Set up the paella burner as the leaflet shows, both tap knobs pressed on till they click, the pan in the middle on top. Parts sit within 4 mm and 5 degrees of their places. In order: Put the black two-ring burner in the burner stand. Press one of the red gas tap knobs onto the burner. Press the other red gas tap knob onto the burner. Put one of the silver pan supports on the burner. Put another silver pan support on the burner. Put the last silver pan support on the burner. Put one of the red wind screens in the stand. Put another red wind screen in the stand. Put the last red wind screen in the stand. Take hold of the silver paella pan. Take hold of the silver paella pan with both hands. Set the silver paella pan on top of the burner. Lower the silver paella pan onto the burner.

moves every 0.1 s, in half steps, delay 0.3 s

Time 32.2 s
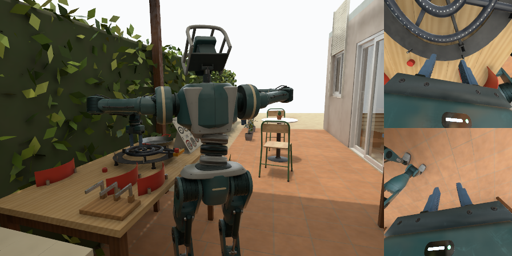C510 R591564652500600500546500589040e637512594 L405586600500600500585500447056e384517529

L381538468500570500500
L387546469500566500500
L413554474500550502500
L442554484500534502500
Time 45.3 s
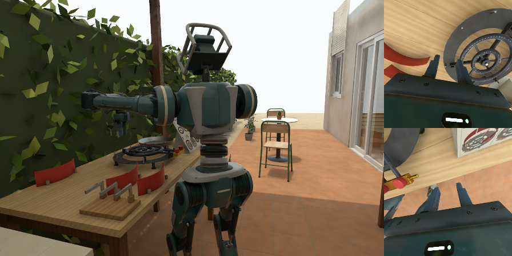C510 R496584658500600500537500593040e563517634 L392565588500600500516500599040e385510509

B489503573
B488502576
B487503580
B487503583
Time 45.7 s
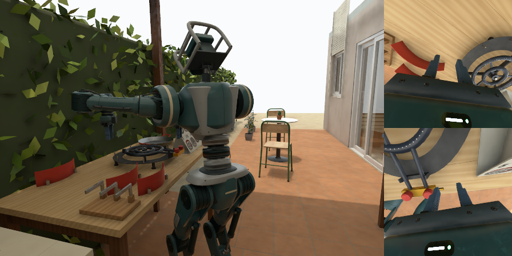C510 R471584646500600500518500598040e540517635 L383565557500600500497500600040e391510478

B487503585
B486503586
B486503587
B486503588
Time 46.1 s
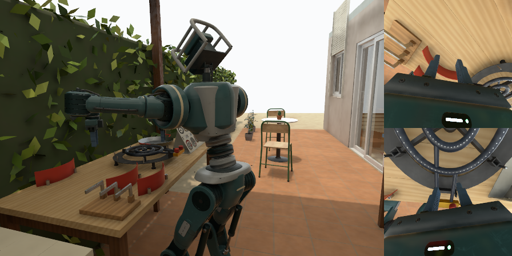C510 R444584626500600500495500600040e514517632 L379565519500600500473500596040e407510443

B486503589
B486503587
B486503587
B487503586
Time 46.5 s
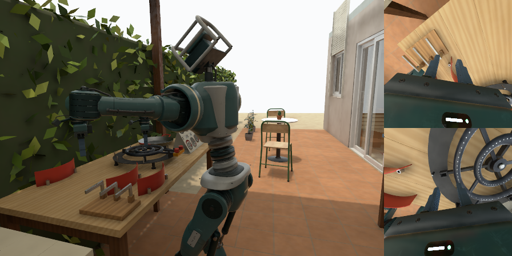C510 R422584597500600500469500595040e487517621 L386565477500600500450500586040e432510411

B487502585
B487502583
B487503580
B488503577
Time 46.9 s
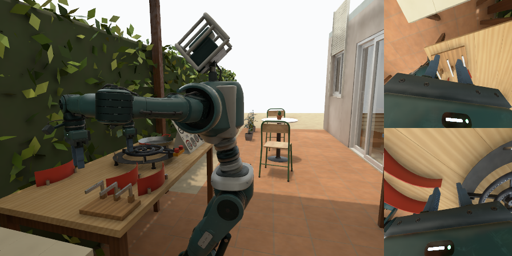C510 R407584564500600500446500584040e465517604 L403565439500600500429500571040e465510387

B489503574
B489503570
B489503567
B490502561
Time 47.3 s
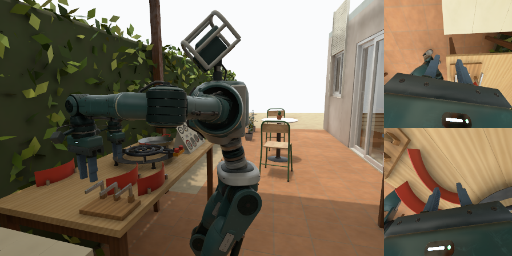C510 R402584532500600500428500570040e449517584 L427565409500600500415500552040e498510373

B491502557
B492502551
B493502546
B494501541
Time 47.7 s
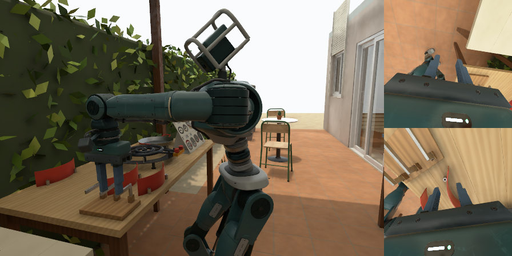C510 R403583505500600500416500555040e440517566 L451565389500600500406500535040e526510367

B495501536
B495501530
B496501523
B497501516
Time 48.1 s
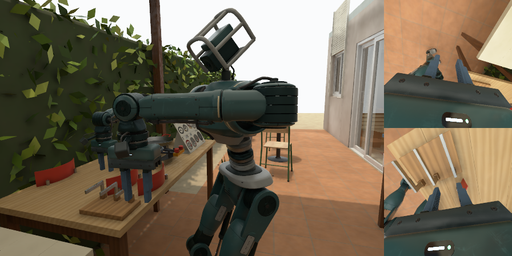C510 R407584487500600500410500543040e435517553 L470565378500600500403500523040e546510366

B499501509
hold
hold
hold
